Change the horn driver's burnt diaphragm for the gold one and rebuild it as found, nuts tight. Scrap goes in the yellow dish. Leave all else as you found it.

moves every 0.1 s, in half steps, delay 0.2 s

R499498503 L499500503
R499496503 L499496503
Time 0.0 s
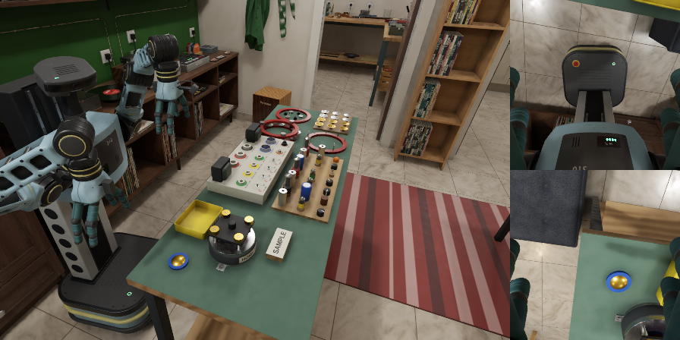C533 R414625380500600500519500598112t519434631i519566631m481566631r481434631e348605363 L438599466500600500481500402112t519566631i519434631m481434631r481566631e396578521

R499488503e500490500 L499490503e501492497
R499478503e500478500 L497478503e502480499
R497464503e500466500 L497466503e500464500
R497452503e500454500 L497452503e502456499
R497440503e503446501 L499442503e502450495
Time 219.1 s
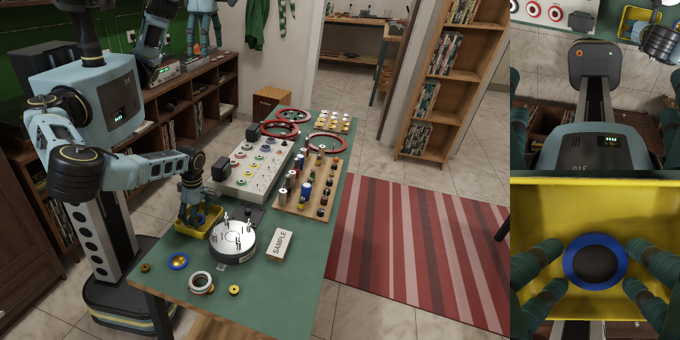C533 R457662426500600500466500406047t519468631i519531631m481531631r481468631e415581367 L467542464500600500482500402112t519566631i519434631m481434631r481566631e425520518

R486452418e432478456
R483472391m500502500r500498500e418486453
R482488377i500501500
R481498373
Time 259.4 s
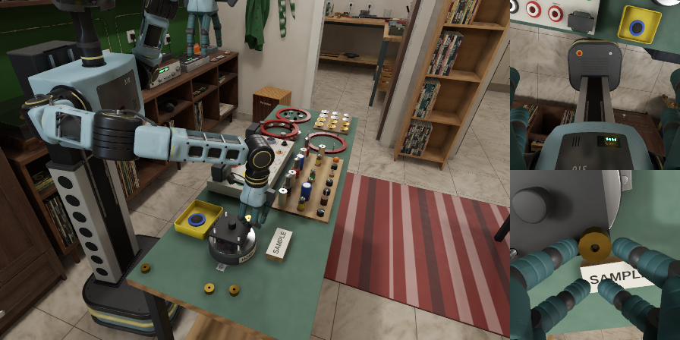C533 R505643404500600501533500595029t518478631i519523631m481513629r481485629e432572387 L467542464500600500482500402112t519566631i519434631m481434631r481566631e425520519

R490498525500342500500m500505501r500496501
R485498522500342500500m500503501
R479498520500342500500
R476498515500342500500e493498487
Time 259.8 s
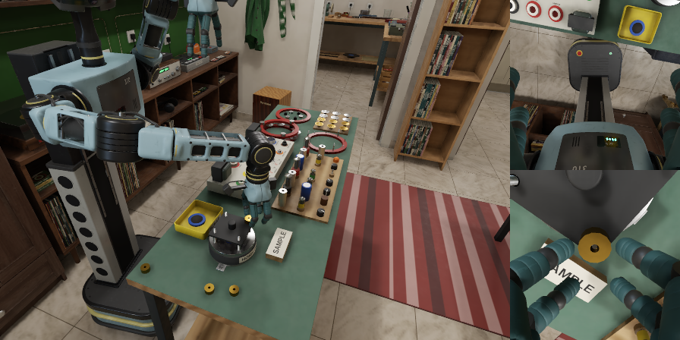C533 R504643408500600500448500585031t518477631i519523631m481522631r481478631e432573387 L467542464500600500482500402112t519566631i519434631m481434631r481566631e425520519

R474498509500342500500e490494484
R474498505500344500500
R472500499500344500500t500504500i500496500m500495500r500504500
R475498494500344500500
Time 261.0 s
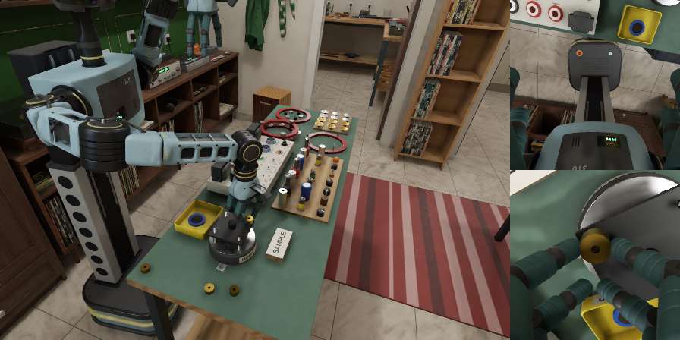C533 R497643409500600500429500429018t518484630i519518631m481505626r481494626e427573380 L467542464500600500482500402112t519566631i519434631m481434631r481566631e425520519

R510498511500596500500t500515493i500474487m500487493r500513493
R517498511499636498500r500513493
R522498509499652498500m500487493
R523498505499656498500e519494529
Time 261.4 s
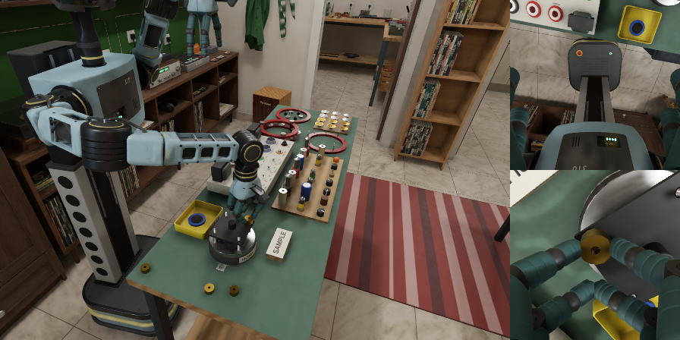C533 R498643409500600500411500454018t518483630i519517630m481505626r481494626e429573382 L467542464500600500482500402112t519566631i519434631m481434631r481566631e425520519

R523498498500658500500
R521498493500658500500i500473487m500486492
R519498487500658500500
R516498484499658498500t501517493i500473486r500514492
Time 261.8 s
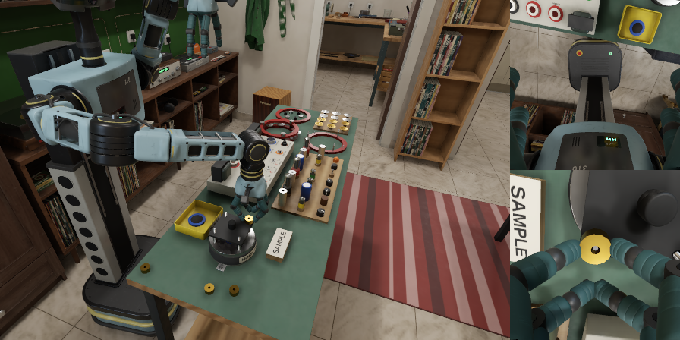C533 R502643409500600500408500539018t518483630i519517630m481505626r481494626e431572386 L467542464500600500482500402112t519566631i519434631m481434631r481566631e425520519

R510498480499658498500
R505498479499658498500
R500498477500656500500t500513495i500479491m500489494r500511494
R494498477500656500500t500504498i500493497m500496498r500504498
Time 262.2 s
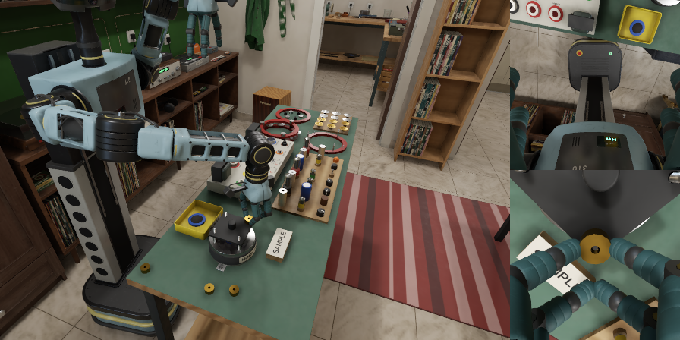C533 R505643407500600500473500596018t519483630i519517630m481505626r481494626e432572387 L467542464500600500482500402112t519566631i519434631m481434631r481566631e425520519

R491498480500640500500t500499500i500501500m500501500r500499500
R495498493500560500500t500497500i500503500m500503500r500497500
R501498508500464500500t500497500i500504500m500504500r500496500
R503498520498388501500e510504518
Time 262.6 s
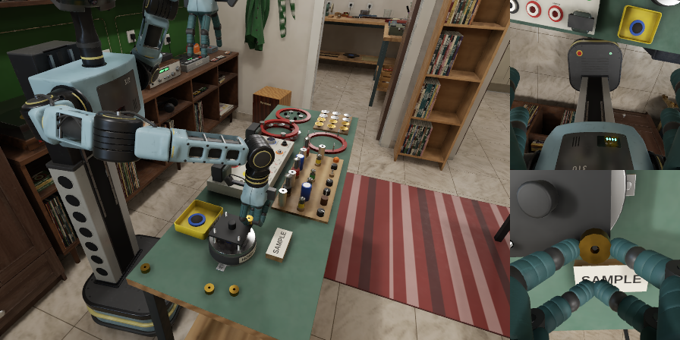C533 R504643403500600501553499585021t519482630i519519630m481506627r481492627e431571386 L467542464500600500482500402112t519566631i519434631m481434631r481566631e425520519

R503498527498354501500i500501500m500505501r500495501
R497498529500344500500t500499501i500501501m500510503r500492503
R493498528500342500500t500499501m500511503r500491503
R485498524500342500500t500499501m500509503r500492503
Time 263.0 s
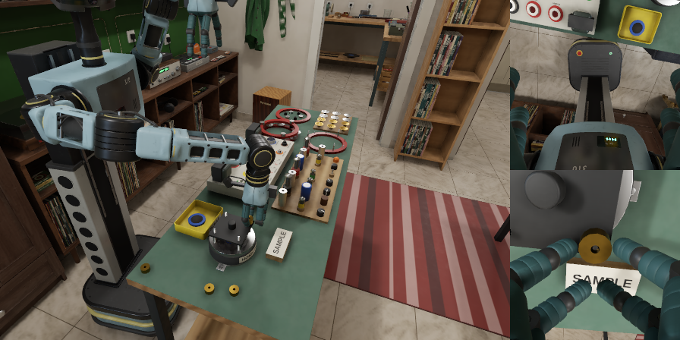C533 R505643405500600500501500600027t519479630i519522630m481511627r481488627e432572388 L467542464500600500482500402112t519566631i519434631m481434631r481566631e425520519

R481498519500342500500i500501500m500506502r500494502
R478498516500342500500t500499500m500504501
R475498513500342500500
R473498507500344500500r500498500
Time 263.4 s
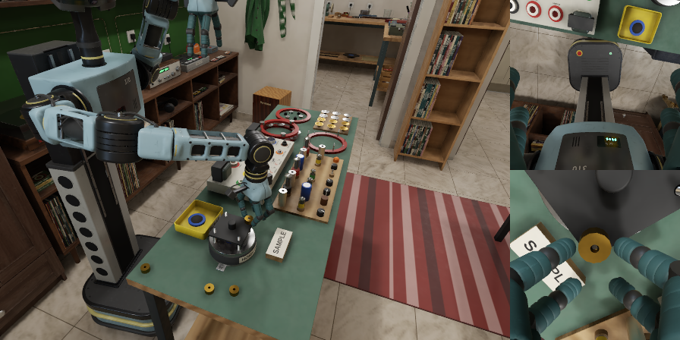C533 R503643409500600500423500563029t519478631i519523631m481521630r481479630e431573386 L467542464500600500482500402112t519566631i519434631m481434631r481566631e425520519

R473498503500344500500t500504500i500495500m500496500r500504500e487496481
R473498497500344500500
R476498493500350500500t500504500i500495500
R482500491500392500500t500504500i500496500m500496500r500504500
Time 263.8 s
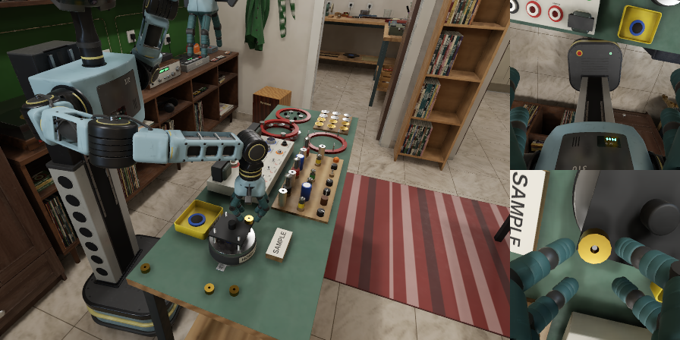C533 R499643410500600500402500480026t519479631i519521631m481521631r481479631e429572382 L467542464500600500482500402112t519566631i519434631m481434631r481566631e425520519

R490500495500440500500t500505499i500491497m500493498r500507498
R496498499500478500500t500516493i500474488m500476489r500524489
Rt500525486i500462476m500465478r500535478
R499498503t500523488i500465479m500474484r500526483
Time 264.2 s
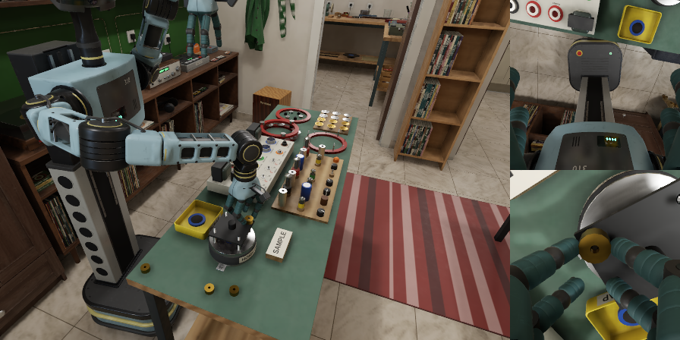C533 R497643409500600500429500430020t519482631i519518631m481514630r481486630e427573380 L467542464500600500482500402112t519566631i519434631m481434631r481566631e425520519

Rt500519491i500469482m500483490r500517489
R502496506500528500500t500517493i500471485m500486492r500515492
R508496510500574500500i500472485r500514492
R515496512500620500500t500516493i500472486m500487493
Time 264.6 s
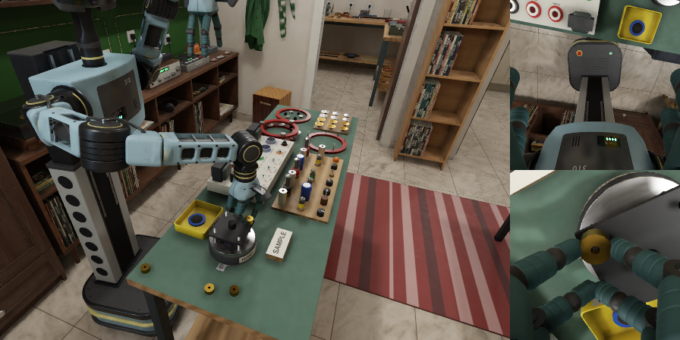C533 R497643409500600500430500429017t519484630i519517631m481505626r481495626e427573380 L467542464500600500482500402112t519566631i519434631m481434631r481566631e425520519

R520498510499646498500i500473486r500513492
R524498507499654498500i500474487m500488494r500512493
R523496500499656498500t500515494
R521496495500658500500e516496526
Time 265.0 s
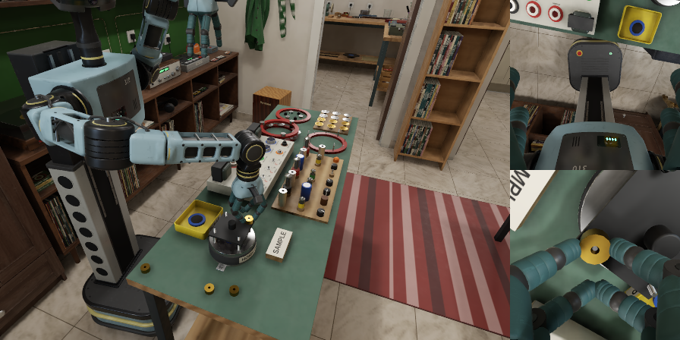C533 R499643410500600500401500485017t519484630i519517631m481506626r481495626e430573383 L467542464500600500482500402112t519566631i519434631m481434631r481566631e425520519

R520496491500658500500m500489494r500512494
R518498485498658501500i500475488r500511494
R513498483497656499500
R507496478497656499500
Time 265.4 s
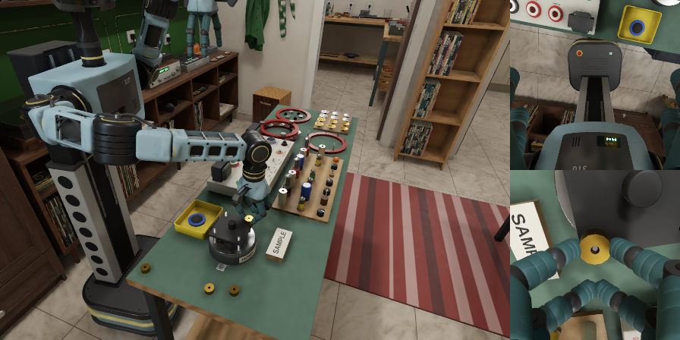C533 R503643409499600501426499567017t519483630i519517631m481506626r481495626e432572387 L467542464500600500482500402112t519566631i519434631m481434631r481566631e425520519

R503496478499658498500
R498496475500658500500t500507497i500487495m500495497r500505497
R492496477500658500500t500501500i500501500m500499500r500500501
R493498486500604500500t500498500i500502500m500502500r500498500
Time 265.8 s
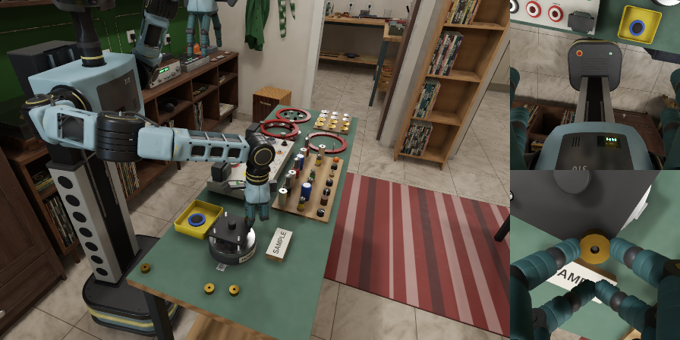C533 R505643405500600500505500600017t519483630i519517631m481506626r481495626e432572387 L467542464500600500482500402112t519566631i519434631m481434631r481566631e425520519

R498498501500510500500t500496500i500504500m500504500r500496500
R503498514500420500500m500504500
R502498525500366500500
R499498528500348500500m500508502r500492502e509506514
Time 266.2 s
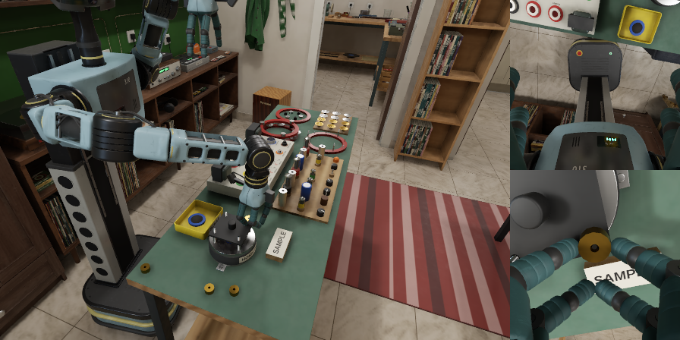C533 R504643403500600501549500587025t519480630i519520631m481509627r481491627e431572386 L467542464500600500482500402112t519566631i519434631m481434631r481566631e425520519

R495500527498344501500i500501500m500510503r500490503e503504509
R488500525498342501500t500499500i500501500m500510503r500490503e501502504
R485498522500342500500t500499501m500507503r500493503e499500498
R479498520500342500500t500499501i500501500r500495502
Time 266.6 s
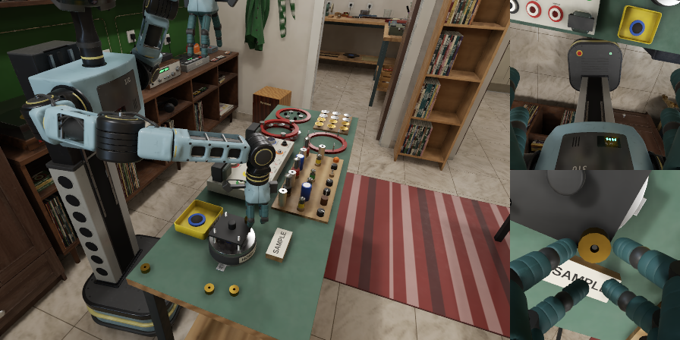C533 R505643407499600500468500595027t519479630i519522631m481517629r481484629e432573387 L467542464500600500482500402112t519566631i519434631m481434631r481566631e425520519

R478496516500342500500m500503501
R474498511500342500500
R472498505500344500500
R472498499500344500500t500505500i500496500m500495500r500505500
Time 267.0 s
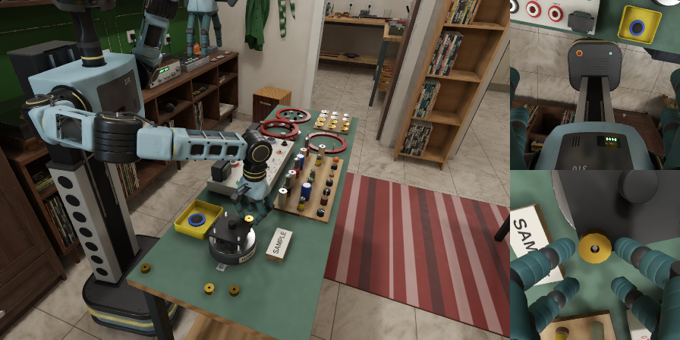C533 R502643410500600500406500535029t519477631i519523631m481522631r481478631e431572385 L467542464500600500482500402112t519566631i519434631m481434631r481566631e425520519

R474498492500344500500m500495500
R480500490500368500500t500505500i500496500r500505500
R487500494500416500500t500504500i500496500m500496500r500504500
R493500498t500505498i500494498m500494498r500507498
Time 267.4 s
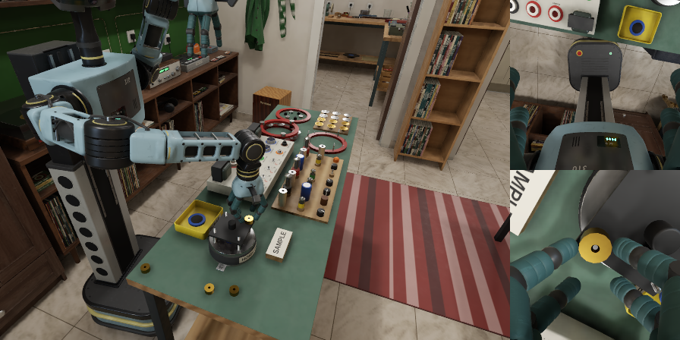C533 R498643409500600500414500450023t519481631i519520631m481519631r481481631e428573380 L467542464500600500482500402112t519566631i519434631m481434631r481566631e425520519

Rt500513494i500480492m500481492r500519491
Rt500520490i500470484m500472485r500528484
Rt500518491i500472486m500479488r500521488
R499496503500508500500t500517493i500474488m500486493r500514493
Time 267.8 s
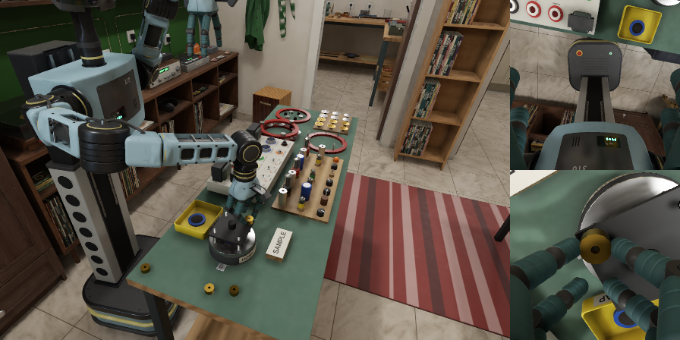C533 R497643409500600500430500429018t519484630i519518630m481508627r481494627e427573380 L467542464500600500482500402112t519566631i519434631m481434631r481566631e425520519

R503496508500548500500m500487494r500513494
R510496511500596500500
R517496511500636500500t500516494i500475489e518492528
R520496508500652500500t500514495i500479491m500490495r500509495
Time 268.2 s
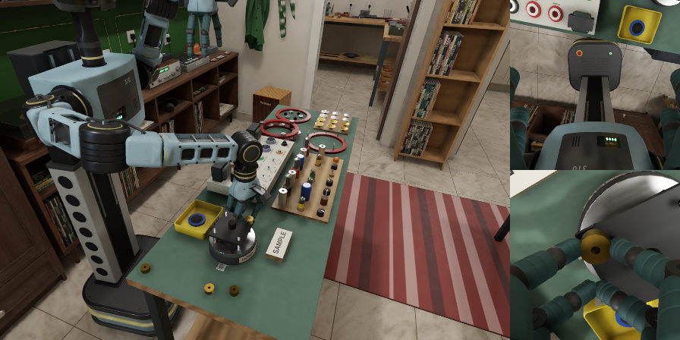C533 R497643409500600500421500438017t519484630i519517630m481506627r481495627e428573381 L467542464500600500482500402112t519566631i519434631m481434631r481566631e424520519

R523496505500656500500i500478490m500489494r500510494
R523498498499658498500i500479491m500490495r500509495
R521498493499658498500t500513495i500480492m500492496r500508496
R517498488497658499500
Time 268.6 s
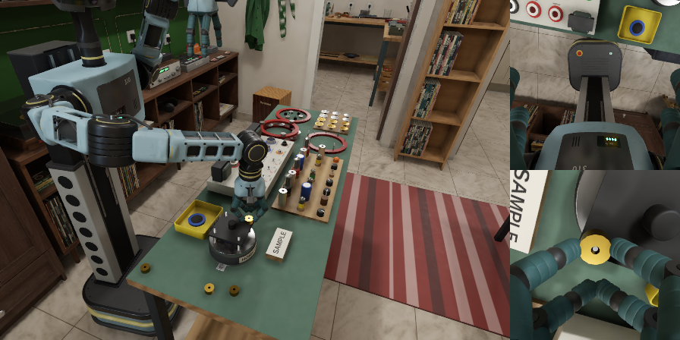C533 R501643410499600500402499517018t519484630i519517630m481506627r481495627e431572385 L467542464500600500482500402112t519566631i519434631m481434631r481566631e424520519

R514498485500658500500t500512496i500482493m500493497r500507497
R510498481500658500500t500511496m500494497r500506497
R505498479500658500500
R500498477500658500500t500508497i500487495m500496498r500504498
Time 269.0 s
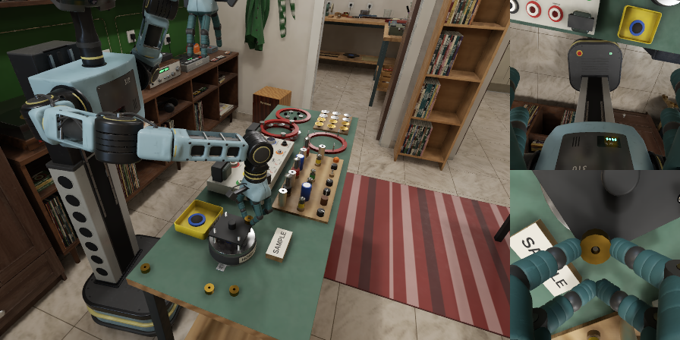C533 R504643407500600500452500588018t519484630i519518630m481506627r481495627e432573387 L467542464500600500482500402112t519566631i519434631m481434631r481566631e424520519

R494498477500658500500t500503499i500496498m500498499r500501499e497488497
R491498480500642500500t500499500i500501500m500501500r500499500
R495496493500558500500t500497500i500503500m500503500r500497500
R501498508500462500500t500495500i500505500m500505500r500495500
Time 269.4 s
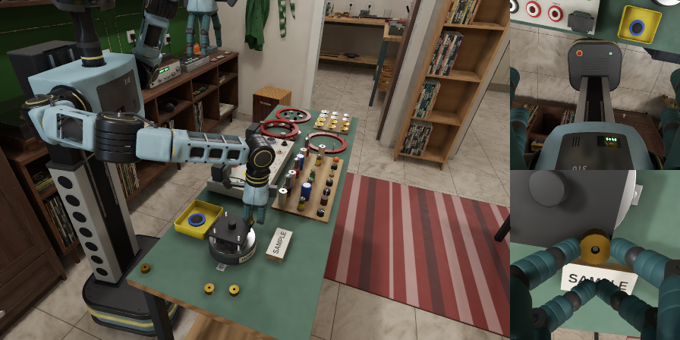C533 R504643403500600501538500593020t519483630i519519630m481507628r481494627e431571386 L467542464500600500482500402112t519566631i519434631m481434631r481566631e425520519

R503498520498386501500t500494500i500506500m500511502r500489502
R501500527498354501500t500497500i500502500m500511503r500488503
R497498529500346500500m500510503r500490503
R493498528500344500500r500493502
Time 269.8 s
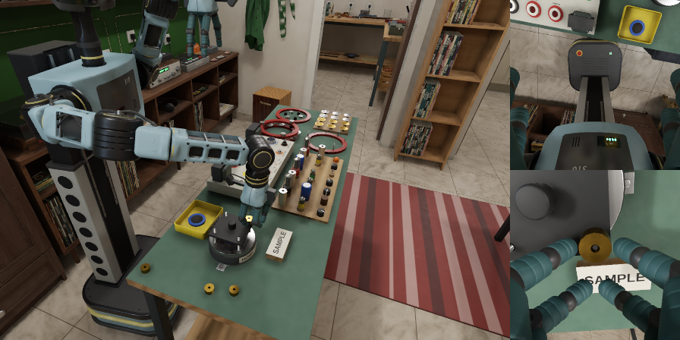C533 R505643404499600500522500597030t519477631i519523631m481514629r481487628e432572387 L467542464500600500482500402112t519566631i519434631m481434631r481566631e425520519

R487498524500342500500m500504501
R482498521500342500500
R478498516500342500500
R475498513500342500500r500499500
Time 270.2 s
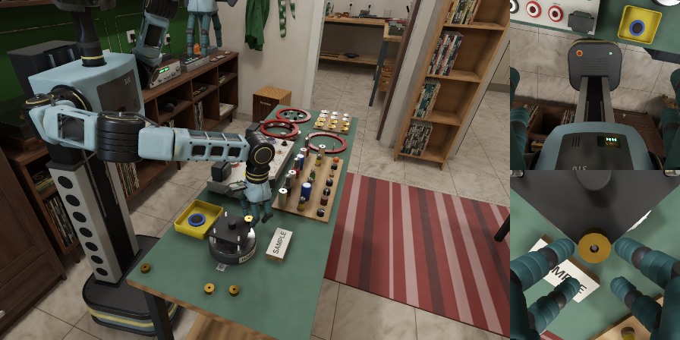C533 R504643408499600500439500579030t519477631i519523631m481522631r481478631e432573387 L467542464500600500482500402112t519566631i519434631m481434631r481566631e424520519

R473498507500342500500
R473498503500342500500t500504500i500496500m500495500r500504500e486500479
R473498497500344500500e486498479
R476498492500352500500m500495500r500504500e486500479
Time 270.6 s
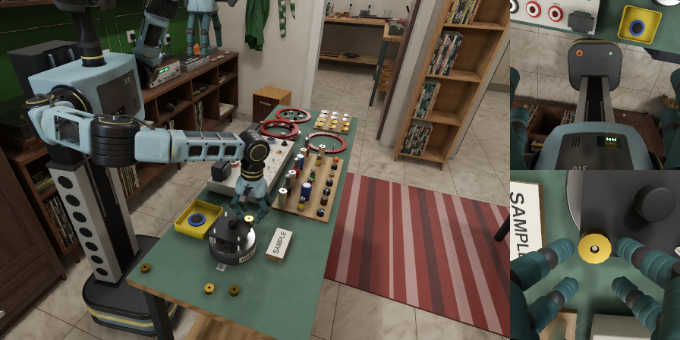C533 R500643410500600500400500502030t519477631i519523631m481522631r481478631e429573383 L467542464500600500482500402112t519566631i519434631m481434631r481566631e425520519

R483498493500392500500t500504500i500496500m500496500r500504500e491500486
Rt500499500i500499500
R496500499500478500500t500511496i500483494m500483493r500517494
Rt500522489i500467482m500468481r500531482
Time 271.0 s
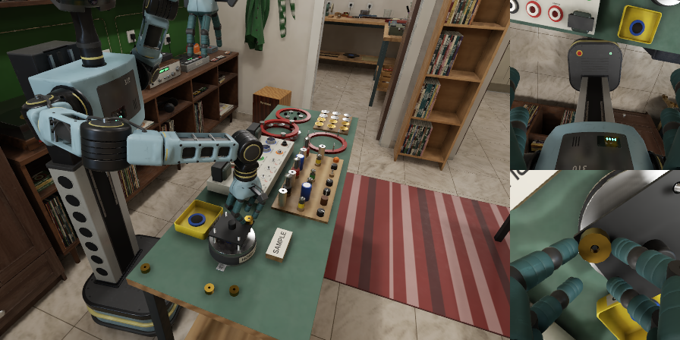C533 R497643409500600500426500433022t519481631i519519631m481517631r481483631e427573380 L467542464500600500482500402112t519566631i519434631m481434631r481566631e425520519

Rt500527486i500460474m500464474r500536475
Rt500523488i500464478m500476483r500524483
R501496504500526500500t500522490i500466481m500478486r500522486
R508496510500574500500t500521491i500467482m500479487r500521487
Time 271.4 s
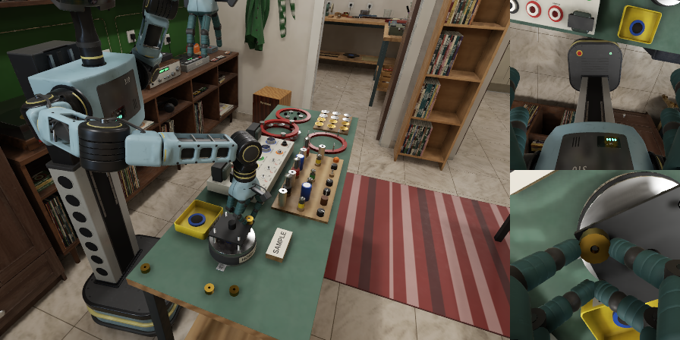C533 R497643409500600500430500429017t519484629i519517630m481504626r481495626e427573380 L467542464500600500482500402112t519566631i519434631m481434631r481566631e425520519

R515498512500620500500i500468482
R520498510500646500500t500520491i500468483m500480488r500520488
R523498505500654500500t500519492i500469484m500481489r500519489
R523498500499656498500i500470485m500482490r500518490
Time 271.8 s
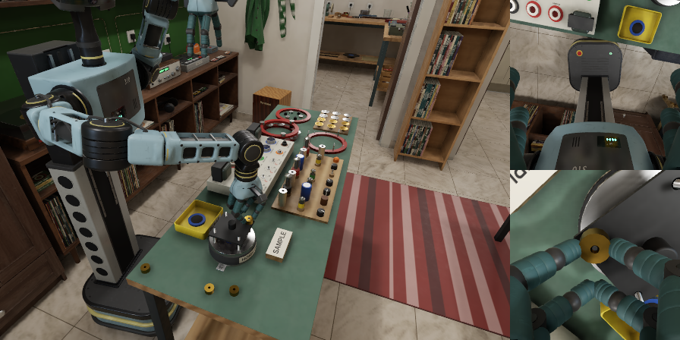C533 R498643410500600500407500464017t518484629i519517630m481504626r481494627e429573382 L467542464500600500482500402112t519566631i519434631m481434631r481566631e424520519

R521498495499658498500t500518493i500471485m500483490
R519498489499658498500t500517493i500472486m500484490r500517490e512496521
R516498486500658500500i500473487m500485491r500516491
R512498481500658500500t500516494i500474488m500486492r500515492
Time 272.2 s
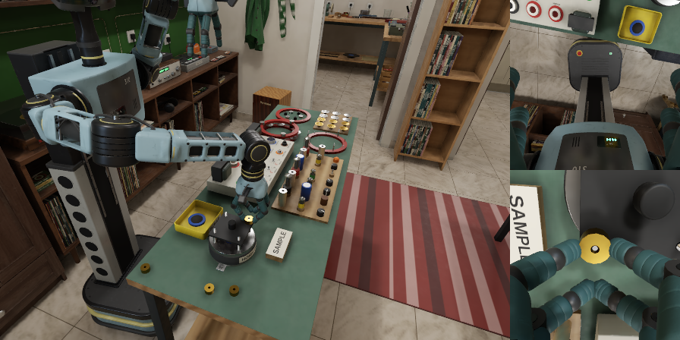C533 R502643409500600500413500549017t518483630i519517630m481504627r481494627e431573386 L467542464500600500482500402112t519566631i519434631m481434631r481566631e424520519

R507498478500658500500
R502498476499658498500i500475488r500514492
R496498476498658501500t500508497i500487495m500493496r500507496
R492498477498658501500t500501500i500501500m500501500r500501500
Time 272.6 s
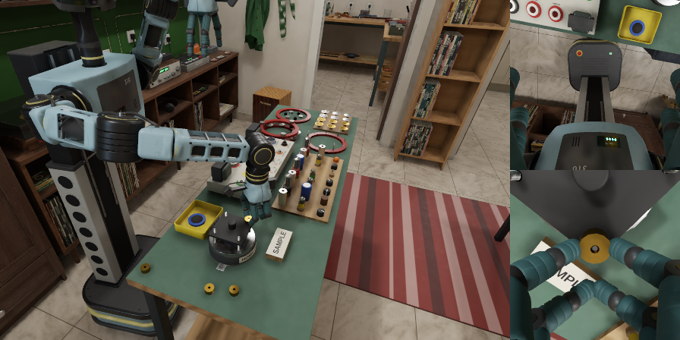C533 R505643406500600501483499599018t518483630i519517630m481504627r481494627e432572387 L467542464500600500482500402112t519566631i519434631m481434631r481566631e425520519

R493498486500604500500t500498500i500502500m500502500r500498500
R498498501500510500500t500496500i500504500m500504500r500496500
R503498514500420500500r500496500
R504498524500366500500
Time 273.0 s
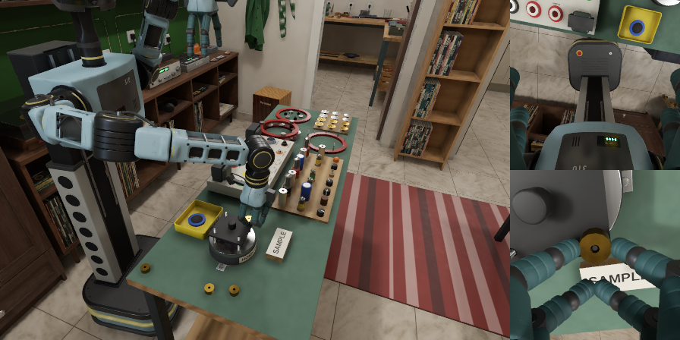C533 R504643403500600500556500583023t518481630i519520631m481507627r481492628e431572386 L467542464500600500482500402112t519566631i519434631m481434631r481566631e425520519

R499498528500348500500m500509502r500492502
R493498528500342500500m500511503r500490502e505504507
R488500527500342500500t500499501m500511503r500491503e501500504
R485498522500342500500i500501500m500508502r500493502
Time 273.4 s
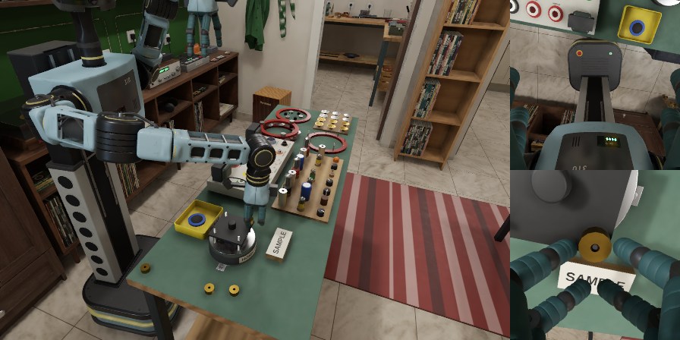C533 R505643406499600500490500600027t518479630i519522631m481512628r481486628e432573387 L467542464500600500482500402112t519566631i519434631m481434631r481566631e425520519

R479498520500342500500t500499501
R477498514500342500500m500503501
R474500509500342500500
R474500505500344500500
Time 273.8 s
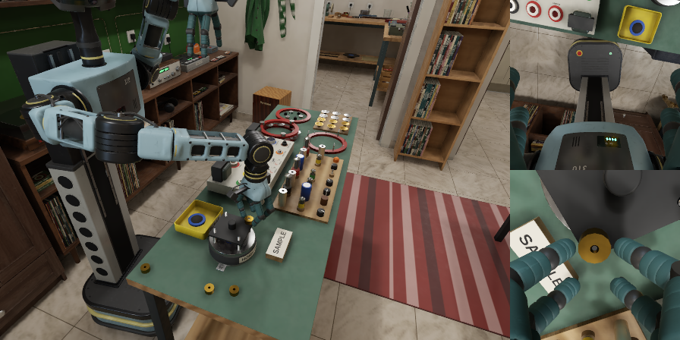C533 R503643409499600500416500555029t518477631i519523631m481522630r481478631e431573386 L467542464500600500482500402112t519566631i519434631m481434631r481566631e425520519

R472498499500344500500t500505500i500496500m500496500r500504500
R475498494500344500500m500495500
R478498493500368500500t500505500r500504500
R487498494500416500500t500501500i500496500m500495500r500504500
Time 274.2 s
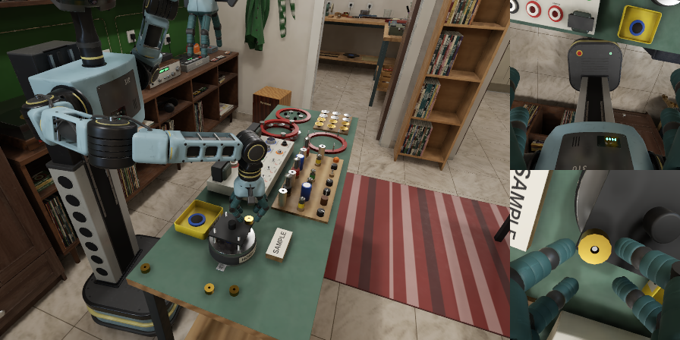C533 R499643410500600500405500470025t518480631i519521631m481521631r481479631e428573381 L467542464500600500482500402112t519566631i519434631m481434631r481566631e425520519

R493498498m500497500
Rt500506498i500494498m500494498r500506498
R497498503500498500500t500516494i500480492m500481492r500519492
Rt500518493i500477490m500479490r500521490
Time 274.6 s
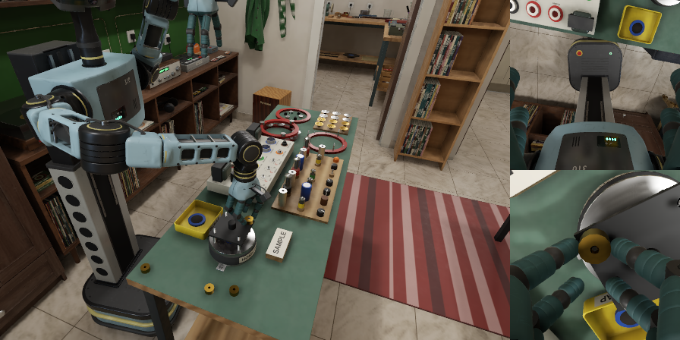C533 R497643408500600500429500429022t518481631i519519631m481516631r481484631e427574380 L467542464500600500482500402112t519566631i519434631m481434631r481566631e425520519

R499498503500508500500t500510496i500486495m500492496r500508497
R505498507500550500500t500507497i500490496m500501500r500499500e509494514
R510498511500598500500t500506498i500491497m500502501r500497501e514494521
R517498511500636500500i500492497m500502501e518492528
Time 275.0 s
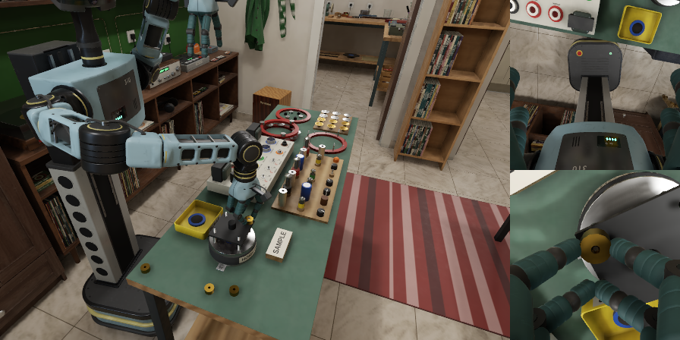C533 R497644409500600500428500431018t518483631i519518630m481506627r481494627e427574380 L467542464500600500482500402112t519566631i519434631m481434631r481566631e424520519

R522498507500652500500t500507498i500491497m500501500r500499500
R522498503500656500500t500509497i500488496m500497499r500503499
R523498498499656498500t500510497i500486495m500495498r500505498
R521498493499658498500t500512496i500483493m500493497r500507497
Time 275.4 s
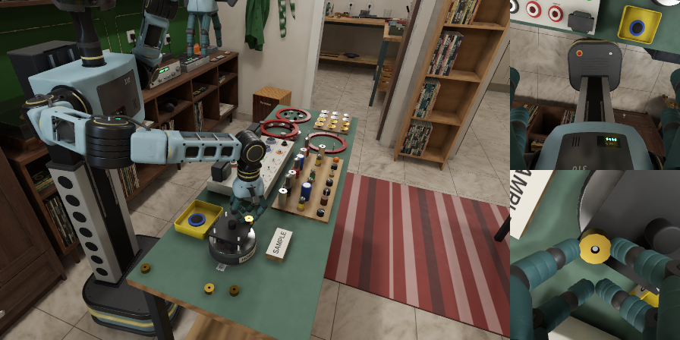C533 R500644410499600500400499496019t518483631i519518630m481508628r481492627e430573384 L467542464500600500482500402112t519566631i519434631m481434631r481566631e425520519

R517498488499658498500t500513495i500481492m500492496r500508496
R514498485500658500500m500492496r500508496
R510498480500658500500i500482493m500494497r500506497
R505498479500658500500t501511495i500483493
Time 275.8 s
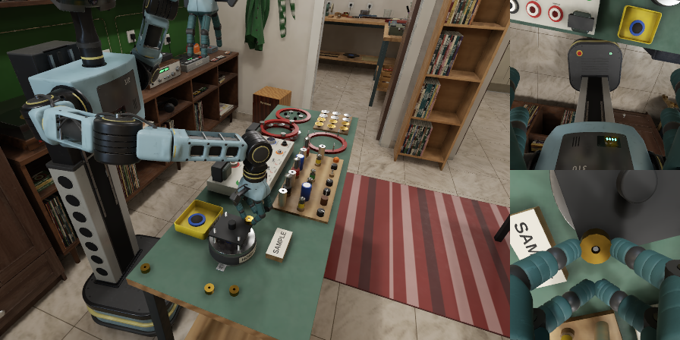C533 R504644408500600500434500575018t518484631i519518630m481506627r481494627e432573387 L467542464500600500482500402112t519566631i519434631m481434631r481566631e424520519

R498498477500658500500t501508497i500487495m500496498r500504498
R495498479500656500500t500503499i500496498m500499499r500501499e494490496
R491498482500640500500t499499500i500501500m500501500r500499500e496490495
R495496493498558501500t499497500i500503500m500503500r500497500e499494503
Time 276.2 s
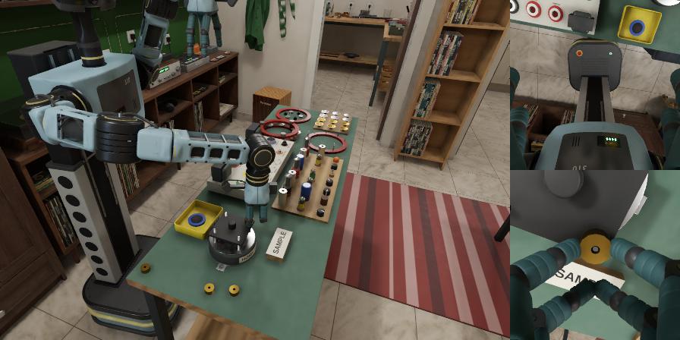C533 R505644404500600501517499599018t519483630i519518630m481506627r481493627e431572386 L467542464500600500482500402112t519566631i519434631m481434631r481566631e425520519

R501498508498464501500t500495500i500505500m500505500r500495500e506506511
R503498520498388501500t501495500i500506500m500511502r500490502e510508516
R502500525500354500500t501497500i500503500m500512503r500489503
R497498527500344500500i500500501m500510503r500490503
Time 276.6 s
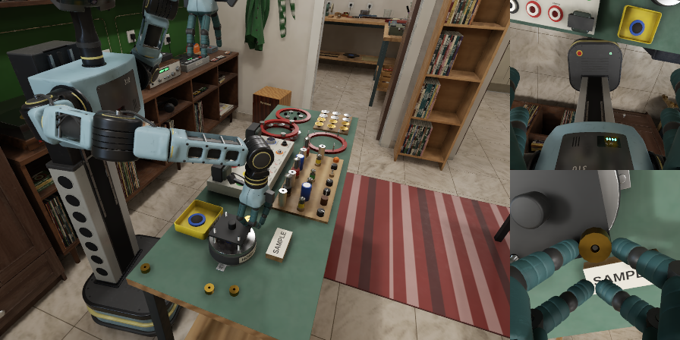C533 R504643403500600500542500591027t518479631i519522630m481510627r481490627e432572387 L467542464500600500482500402112t519566631i519434631m481434631r481566631e425520519

R492498526500342500500m500507502
R486498526500342500500r500496502
R482498521500344500500
R479498518500344500500
